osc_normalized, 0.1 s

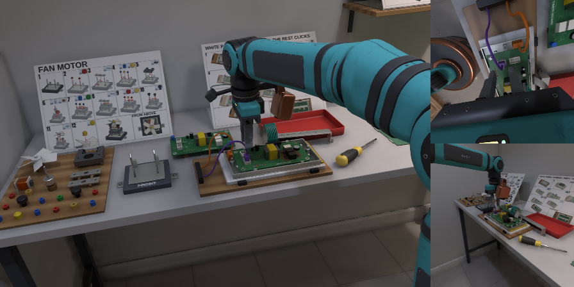R 592 262 112, 0 0 -100, 97 23 0, 27. Camera -210 266 566, 86 9 -50, 5 -100 -8

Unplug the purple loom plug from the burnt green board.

[0.000, 0.005, -0.077, 0.000, 0.000, 0.000, 0.51]
